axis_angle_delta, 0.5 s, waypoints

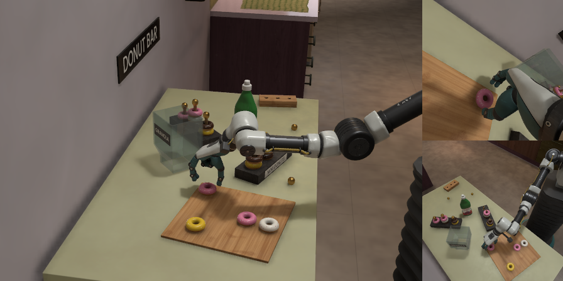R 677 -356 55, 2 -1 -100, 84 -55 2, 63, tips 14 8 124, 24 85 125, 6 85 125, -10 40 66, -22 39 59. Base. Camera 930 1124 935, -16 -88 -45, -99 17 1

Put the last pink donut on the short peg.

position: -0.2 0.0 -2.9; rotation: 0.64 0.30 -0.71 0.4; gripper: 4.7; thumb: 0.1 0.9 0.0; index: 0.0 -0.9 0.0; middle: 0.0 -0.9 0.0; ring: 0.0 0.0 0.0; little: 0.0 0.0 -0.1
base: 0.0 0.0 0.0
